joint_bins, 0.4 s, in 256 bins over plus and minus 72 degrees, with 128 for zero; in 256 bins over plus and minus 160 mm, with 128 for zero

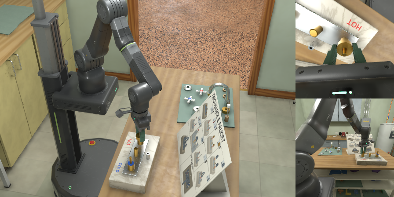R joints 39 43 82 0 55 -73, 422 -383 102, 0 0 -100, -55 83 0, 37. Torso joints 503. Base. Camera 710 -1483 1171, -18 77 -61, 98 22 0

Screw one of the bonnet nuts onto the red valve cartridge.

128 128 128 128 127 56 61 128 128 128 128
